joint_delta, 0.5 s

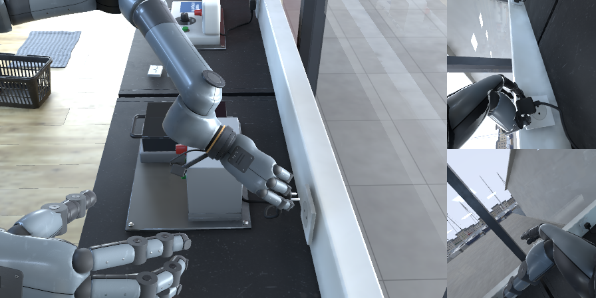R joints -49 69 60 123 -73 30 -119, 467 -363 422, 61 74 -30, 77 -64 1, 96, tips 17 -13 122, 29 106 124, 6 107 125, -18 107 121. L joints 86 45 -89 92 -152 40 -154, 678 7 139, 69 27 -67, -45 88 -11, 17, tips 17 -25 123, 26 -71 125, 6 -45 64, -13 -42 57. Torso joints 744. Camera 543 -705 758, 3 81 -59, 100 -3 1

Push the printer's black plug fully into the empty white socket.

R500501502500500501502500 L497496492503454483496485t507459481i497544477m500500500r500500500 T499
